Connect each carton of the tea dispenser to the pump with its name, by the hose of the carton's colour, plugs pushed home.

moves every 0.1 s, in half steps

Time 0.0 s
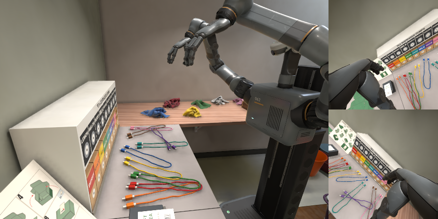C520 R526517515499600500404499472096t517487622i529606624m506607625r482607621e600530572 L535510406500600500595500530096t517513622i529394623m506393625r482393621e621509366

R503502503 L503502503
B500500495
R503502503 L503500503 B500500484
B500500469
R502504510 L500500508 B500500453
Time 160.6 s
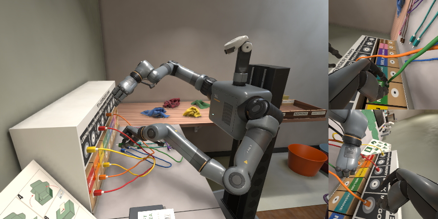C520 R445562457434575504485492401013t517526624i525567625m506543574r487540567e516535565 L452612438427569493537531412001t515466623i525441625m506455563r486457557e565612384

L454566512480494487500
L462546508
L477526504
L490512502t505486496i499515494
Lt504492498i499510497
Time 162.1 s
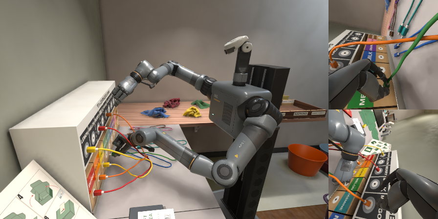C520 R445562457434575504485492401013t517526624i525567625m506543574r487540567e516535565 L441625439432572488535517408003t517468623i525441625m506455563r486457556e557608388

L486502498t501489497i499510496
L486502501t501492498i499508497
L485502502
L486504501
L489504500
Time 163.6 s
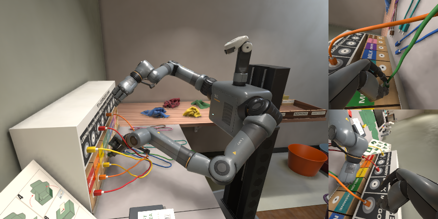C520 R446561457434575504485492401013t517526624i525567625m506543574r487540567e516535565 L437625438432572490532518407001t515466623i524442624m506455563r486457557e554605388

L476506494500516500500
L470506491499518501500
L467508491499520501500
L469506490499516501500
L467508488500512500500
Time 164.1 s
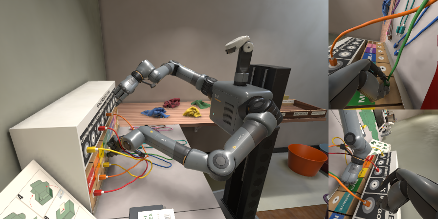C520 R447561457434575504485492401013t517526624i525567625m506543574r487540567e516535565 L435625437431573501518518403001t518466622i525441625m506455563r486457556e550598386

hold
L471508493499498501500
L483508498497484503500
L496506504499472501500
L500506508500474503500
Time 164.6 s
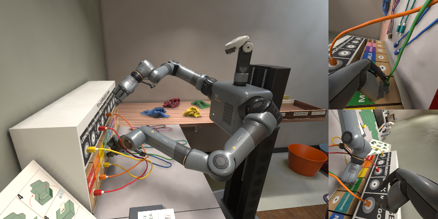C520 R446561457434575504485492401013t517526624i525567625m506543574r487540567e516535565 L435625437432573496524517404001t517465622i525440625m506455563r486457556e551599385

L503504508500482503500
L502502507500490500500
L500502506500496500500t505477491
hold
Lt506480493i498519491
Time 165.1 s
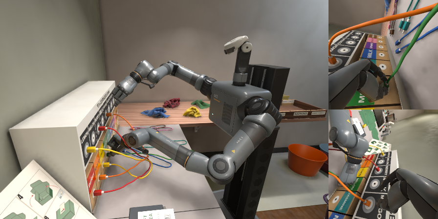C520 R445562457434575504485492401013t517526624i525567625m506543574r487540567e516535565 L436625438432572490532518407001t514466622i525442625m506455563r486457556e553603387

Lt506487496i499512495
Lt506490498i499509497
hold
Lt504491498i499508497
Lt501497499i500503499
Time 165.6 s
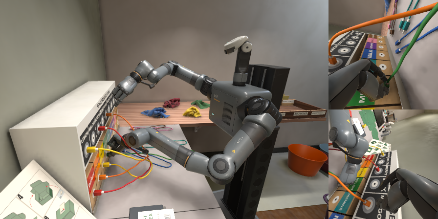C520 R445562457434575504485492401013t517526624i525567625m506543574r487540567e516535565 L436625438432572490532518407002t516466623i525440625m506455563r486457556e553603387

Lt499500500i500500499
Lt500501500i500499500
Lt500502500i500498500
Lt501502499i500498500
Lt501505500i500495500m500500502r500501502
Lt501505500m500501505r500501505
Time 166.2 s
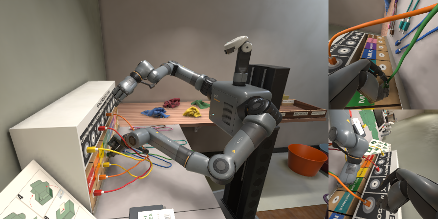C520 R445562457434575504485492401013t517526624i525567625m506543574r487540567e516535565 L436625438432572490532518407008t515470623i525437625m506455564r487458557e553603387

Lt501504500m500502507r500501505
Lt501502500m500501507r500501506
Li500499500m500500506r500501505
Lr500501504
L500502503500498500500m500500502
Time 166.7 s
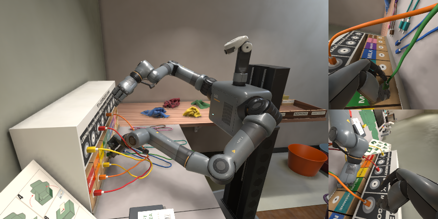C520 R445562457434575504485492401013t517526624i525567625m506543574r487540567e516535565 L436625438432572490532518407012t516474623i525434625m506456573r487460565e553603387

L512502505500494500500m500500501r500500501
L527502509499490499500
L539496509499486499500
L546482507501486499500
L551460501509492505500
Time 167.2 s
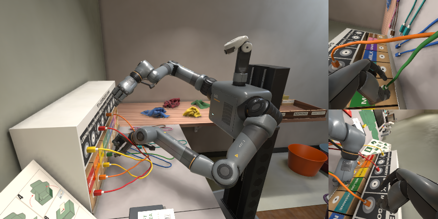C520 R445562457434575504485492401013t517526624i525567625m506543574r487540567e516535565 L444623439433573484541517410013t516474623i525433625m506456574r487460566e559609387

L551442495517500511500
R500502503 L545430493525508515500
L539422493528510517500
L534416496528512520500
L528416499526512519500
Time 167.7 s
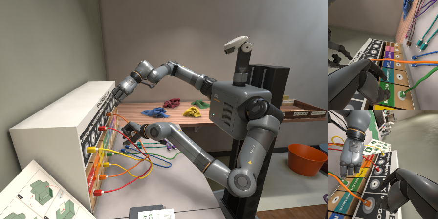C520 R445562457434575504485492401013t517526624i525567625m506543574r487540567e516535565 L455603437423564503532541415013t516474623i525433625m506456574r487460566e570611378

L524428501522512515500
L519444504517510511500
L510468504510506507500
L503486503
hold
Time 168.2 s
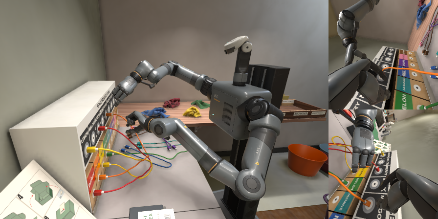C520 R445562457434575504485492401013t517526624i525567625m506543574r487540567e516535565 L460589438418555516521555419013t516474623i525433625m506456574r487460566e572608374

hold
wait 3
L500504506
hold
hold
hold
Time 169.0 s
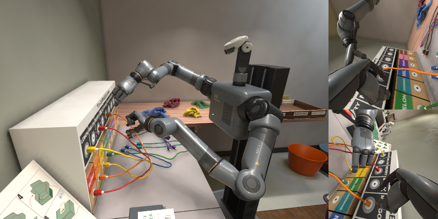C520 R445562457434575504485492401013t517526624i525567625m506543574r487540567e516535565 L460589438418555516521555419013t516474623i525433625m506456574r487460566e572608374

R512510525500498497500 L506502514484516496500
R526520549501496496500 L515502525467530494500
R535528571503492491500 L522496529459536494500e489394435
R543532581502490489500 L525496532460538493500e487412458
R546536586502488489500 L528494532462540494500e489432474
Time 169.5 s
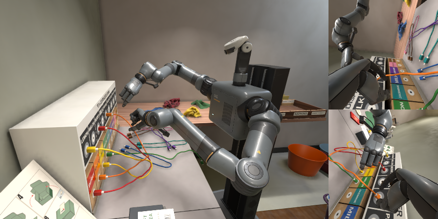C520 R452566467437578502489494401013t517526624i525567625m506543574r487540567e525535576 L463589442424562519505534406013t516474623i525433625m506456574r487460566e565590365

R546536586504488487500 L529494533463540496500
R547538587504486487500 L531496534463540496500
R547538587502484489500 L531494537463540496500
R547540590502484489500 L534492540465542497500
R547540590501484487500 L537492540466544498500
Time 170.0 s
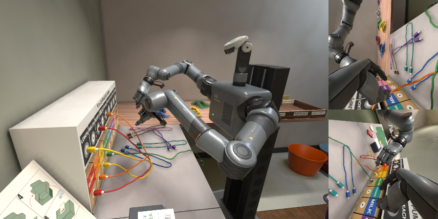C520 R466576491445584497502497400013t517526624i525567625m506543574r487540567e546536590 L473587452435572523466498406013t516474623i525433625m506456574r487460566e555577368

R548540589501484487500 L538492538467544500500
R550542587501482487500 L538494538470544500500
R548542589500482489500 L537498537472544501500
R547542590500482489500e554512512 L535502533473546502500
R548542589498480490500 L535508530476548502500
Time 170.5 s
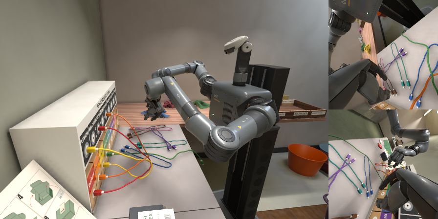C520 R480587513454588488516496401013t517526624i525567625m506543574r487540567e567537595 L484585461444578527431474432013t516474623i525433625m506456574r487460566e545569377

R548540586495478490500 L534514529477548504500
R546540586495478490500 L535518527480550504500
R543538581497478489500 L538522524483550503500e503492494
R535532568497482492500 L538524524486546503500e505498491
R526524551497486494500 L535522521489538503500
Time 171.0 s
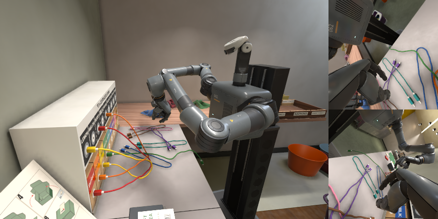C520 R491595532462590478533490406013t517526624i525567625m506543574r487540567e579541596 L494589467454582536412464470013t516474623i525433625m506456574r487460566e539566384

R514516532498490496500 L523516516494524500500
R505510515 L510508510497510500500
R499506507500498497500
L497502503500500500500
R497502503
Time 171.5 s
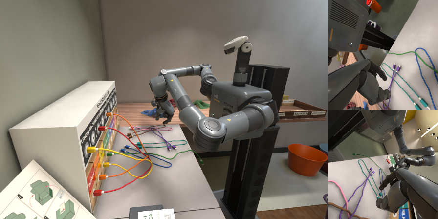C520 R495598537466590474538488408013t517526624i525567625m506543574r487540567e580542596 L498592470459583539409462486013t516474623i525433625m506456574r487460566e538567386

L497502503
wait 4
R497504503 L496500502
hold
hold
R497504503
hold
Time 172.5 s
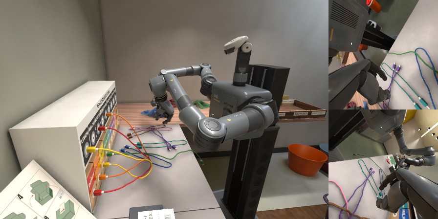C520 R494598537466590474538488408013t517526624i525567625m506543574r487540567e580541596 L498592469459583539409462486013t516474623i525433625m506456574r487460566e538567386

hold
Lt500504501i500494501
Lt500515503i502482503
Lt501526501i503473501
Lt501532498i503470497
Lt500525496i502479496
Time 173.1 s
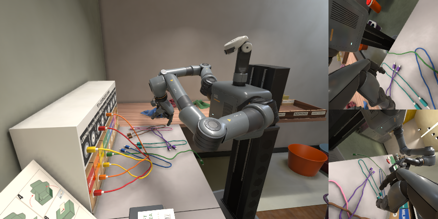C520 R494598537466590474538488408013t517526624i525567625m506543574r487540567e579541596 L498592469459583539409462486051t517499625i528406626m506456574r487460566e538567386

Lt500514497
hold
hold
L517518502487510502500t500498500i499507501
L540538501472520504500t500492501i499513501
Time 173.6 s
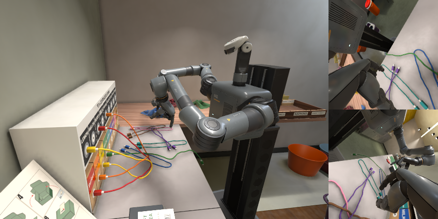C520 R494598537466590474538488408013t517526624i525567625m506543574r487540567e579541596 L500593469460584537409461490069t517512622i529397624m506456574r487460566e538566386

L557554501463528501500t500488502i499515499
L566562499462532497500t500487500i499512494e507496487
L571568495464532491500t500487494i499512487e507476484
L572570493465532484500t500488488i499511486e503462491
L572570493468532478500t500488486i499510491e498470496
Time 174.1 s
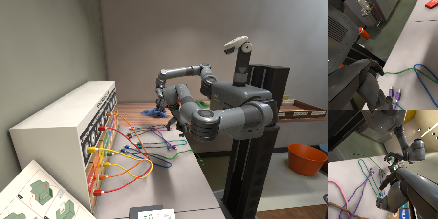C520 R494598537466591474538488408013t517526624i525567625m506543574r487540567e579542596 L518609467472594517410468528036t517492618i527421613m506456575r487460566e535561392

L571570495471532473500t500489489i499510496e496476507
L564572496475532468500t500489495i499510499e495478514
L552572497479528467500t500490498i499505499e492490520
L532566497485518475500t500490500i499505500e497508506
L514554499492508488500t500499500i500501500e504518484
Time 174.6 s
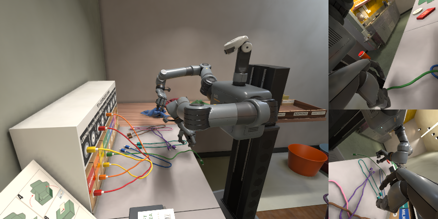C520 R494598537466590474538488408013t517526624i525567625m506543574r487540567e579541596 L534629465500600499417500555012t517474608i526433609m506456575r487460566e531559404

L506536500498504496500t501500499i500506498m500500498r500500499
L500516500t500502500i500503500m500500501r500500501
L497506503t500497500m500500501
Lt500496500r500500501
Lt500497499i500503499m500500499r500500499
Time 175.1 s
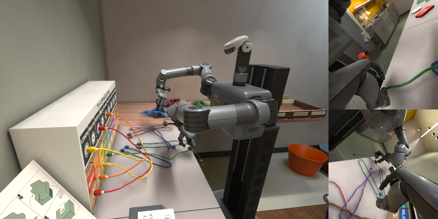C520 R494598537466590474538488408013t517526624i525567625m506543574r487540567e579541596 L535632465501600499417501556009t518473608i525437609m506456575r487460567e531562405

Lt501493498i500507497m500500497r500500497
Lt499500500i500501500m500499500r500500499
Lt499500501i500497502m500500501r500500501
L497506503
L499520501i500497501
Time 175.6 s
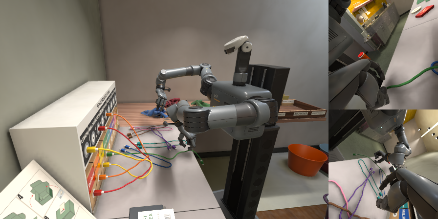C520 R494598537466590474538488408013t517526624i525567625m506543574r487540567e579541596 L535633465501600499417501556007t517471608i525437609m506456575r487460566e531562405

L499536501
L499540501
L497534503
L497528503
L499522501
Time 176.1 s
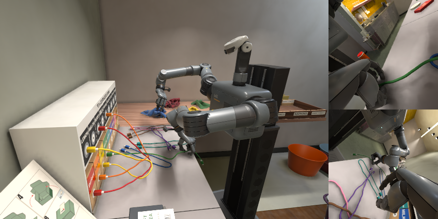C520 R494598537466590474538488408013t517526624i525567625m506543574r487540567e579541596 L535641464501600499417501556008t517471608i525436609m506456575r487460567e531566406

L499514501
hold
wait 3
Lt500494500i499505500
hold
Li499506500
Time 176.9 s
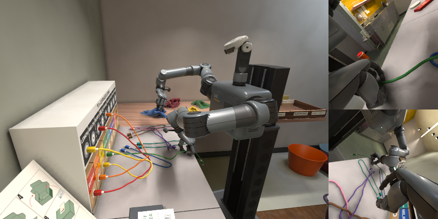C520 R494598537466590474538488408013t517526624i525567625m506543574r487540567e579541596 L535642464501600499417501556002t517467608i525440609m506456575r487460567e531567406

Li499506500
Lt500499500i499506500
Lt500498500i499506500
Lt500497500i499506499
Lt500496500i499506499
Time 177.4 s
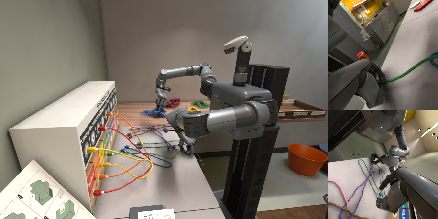C520 R494598537466590474538488408013t517526624i525567625m506543574r487540567e579541596 L535642464501600499417501556000t517463608i524449609m506456575r487460567e531567406

Lt500495499i499504498
Lt501495499
Lt501495499
Lt501495500
Lt501495499
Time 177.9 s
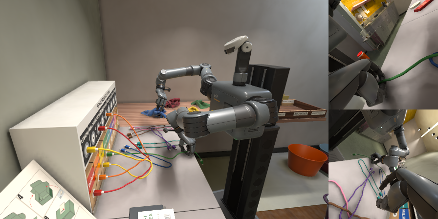C520 R494598537466590474538488408013t517526624i525567625m506543574r487540567e579541596 L535642464501600499417501556000t517460609i524450609m506456575r487460567e531567406

Lt501494499
Lt501496499i500501499
Lt501496498i500503498m500500499r500500499
Lt501495497i499505497m500500497r500500497
hold
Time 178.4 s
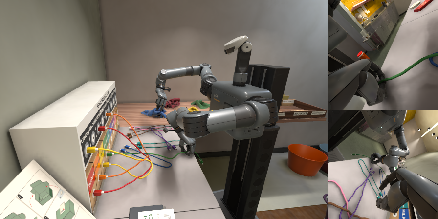C520 R494598537466590474538488408013t517526624i525567625m506543574r487540567e579541596 L535642464501600499417501556000t517459609i524449610m506456574r487460565e531567406

Lm500500497r500500497
Lm500500497r500500497
Lm500500497r500500497
Lm500500497r500500497
Lm500500497r500499497
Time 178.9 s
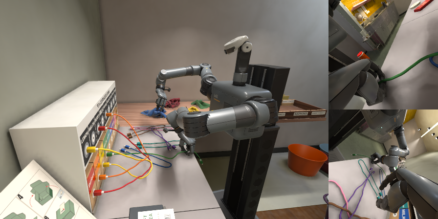C520 R494598537466590474538488408013t517526624i525567625m506543574r487540567e579541596 L535642464501600499417501556000t516459608i524449609m506456569r487460561e531567406

Lm500500497
hold
Lm500499498r500499499
hold
hold
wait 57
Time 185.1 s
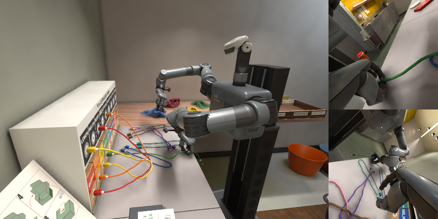C520 R494598537466590474538488408013t517526624i525567625m506543574r487540567e579541596 L535642464501600499417501556000t516459608i524449609m506455565r487458558e531567406

L496484502
L494464500
L493444499
L493432499e508450456
L490422493497494500500e514430453
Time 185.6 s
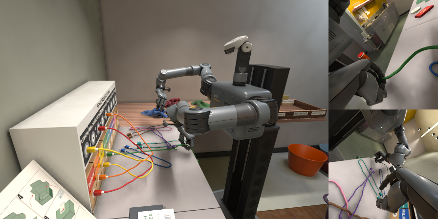C520 R494598537466590474538488408013t517526624i525567625m506543574r487540567e579541596 L534631463501600500417501556000t516459608i524449609m506455565r487458558e531561404

L488418489497486500500e519414450
L485416486500482500500e525426444
L485416486500482500500e529444440
L484418482499482499500e532454437
L482424478499480499500e535458437
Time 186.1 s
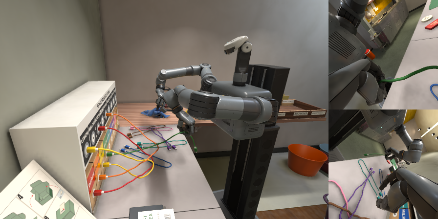C520 R494598537466590474538488408013t517526624i525567625m506543574r487540567e579541596 L531608459500600499410501544000t516459608i524450609m506455565r487458558e534544398

L482442478499476499500
L485464478500470500500
L486480476500464500500
L488488475500462500500
L489492476499462499500
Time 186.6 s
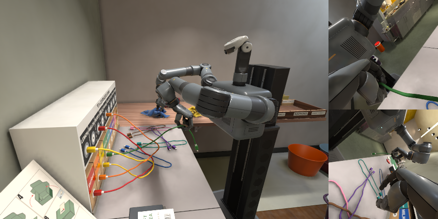C520 R494598537466590474538488408013t517526624i525567625m506543574r487540567e579541596 L528598452500600499401500516000t516459608i524450609m506455565r487458558e540540388

L489494476497464500500e548490430
L488496475499464501500e550494432
L489500474500462500500e551504430
L491506472500462500500
L492516465500466500500
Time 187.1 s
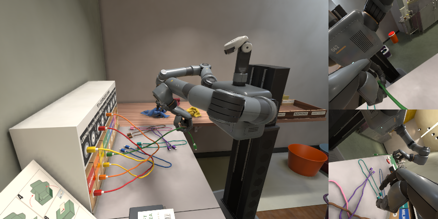C520 R494598537466590474538488408013t517526624i525567625m506543574r487540567e579541596 L526597444501600499402500481000t516459608i524450609m506455565r487458558e547539378

L493536455500472500500
L497554448500478500500
L499566445500480500500
L501570446500482500500e566518441
L502572450500488500500
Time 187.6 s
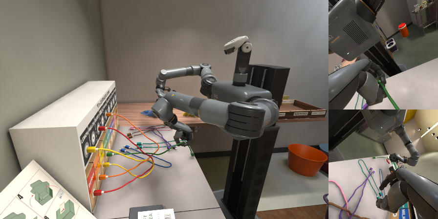C520 R494598537466590474538488408013t517526624i525567625m506543574r487540567e579542596 L525611430501600499408501460000t516459608i524450609m506455565r487458558e556545366

L503574453
L503576456
L504578457499500501500
L504576460
L506570462e537516475
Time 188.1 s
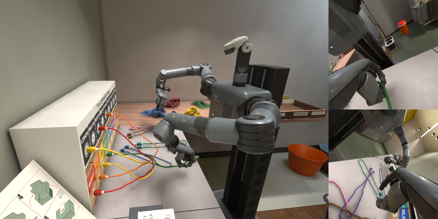C520 R494598537466590474538488408013t517526624i525567625m506543574r487540567e580542596 L527629419501600499409500458000t516459608i524450609m506455565r487458558e562553361

L503560467
L501546476
L501528487
hold
L499502501
